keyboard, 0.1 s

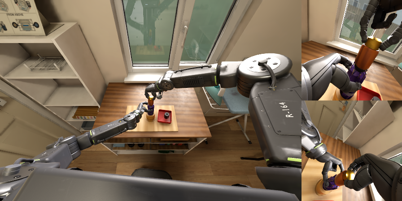R 0 498 410, 1 100 0, -85 1 53, 22, tips 12 20 104, 20 55 105, 5 55 105, -8 34 51, -17 33 46. L -7 600 409, 80 50 34, 39 0 -92, 40, tips 13 -11 104, 20 -63 106, 6 -63 105, -9 -36 47, -18 -35 42. Base. Head 5 52. Camera 762, 0 79 61, 100 0 0

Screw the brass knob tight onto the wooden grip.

R> e10 x15 ring 0 0 -1 L> x15
